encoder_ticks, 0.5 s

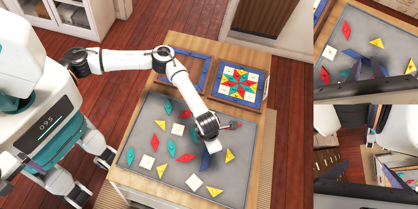R joints 123 50 -69 135 -41 104 -85, 213 -181 226, 0 0 -100, 0 100 0, 128. L joints 89 42 -87 75 -106 90 83, 600 336 30, 16 20 -97, 76 -64 0, 36. Torso joints 311. Base. Camera 599 -67 936, -28 42 -86, 83 56 1
3447,2621,1260,3580,1580,3234,1080,128,3057,2520,1059,2897,838,3074,2988,36,311,0,0,2048

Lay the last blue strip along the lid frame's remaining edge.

3447,2621,1260,3580,1580,3234,1080,128,3057,2520,1059,2896,838,3075,2988,8,311,0,0,2048
